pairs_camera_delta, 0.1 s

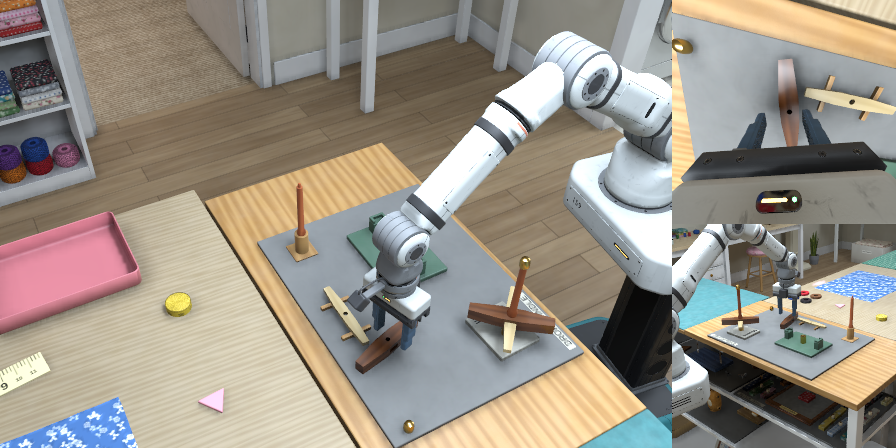R 100 189 1267, -1 74 67, -72 -47 51, 52. Base. Camera 1953, 0 -74 -68

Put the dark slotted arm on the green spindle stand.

position x=-2 y=+3 z=+3
